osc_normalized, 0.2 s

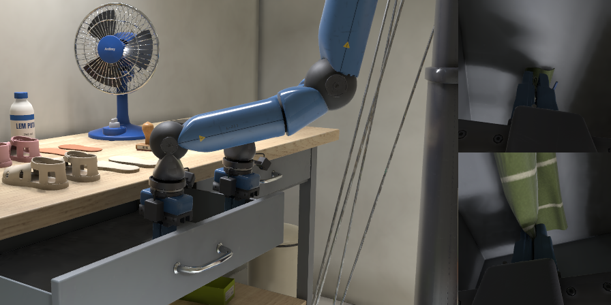R 353 85 728, 8 -3 -100, 92 -38 9, 6. L 448 307 727, 8 -4 -100, 92 -39 9, 7. Base. Camera 100 1389 1124, 20 -97 -17, -98 -20 1

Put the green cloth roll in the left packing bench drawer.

[-0.077, 0.032, -0.040, 0.017, 0.039, -0.001, 0.35, -0.080, 0.033, -0.039, 0.022, 0.033, -0.001, 0.37, 0.000, 0.000, 0.000]
